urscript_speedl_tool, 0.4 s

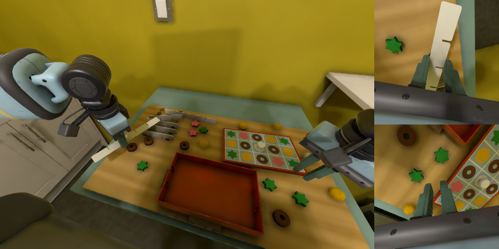R 282 302 153, -7 99 10, -59 -12 80, 14. L -209 323 268, -7 100 7, -74 -10 66, 26. Base. Head 15 44. Camera 408, 0 69 72, 100 0 0

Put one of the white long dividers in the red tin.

speedl(in_tool([0.020, 0.043, -0.004, -0.17, 0.04, -0.17]), a=5) # right
rq_move(222) # right
speedl(in_tool([-0.055, -0.048, -0.011, -0.18, -0.09, 0.68]), a=5) # left
rq_move(207) # left
set_base([0.000, 0.000, 0.000])
set_head([0.00, 0.00])
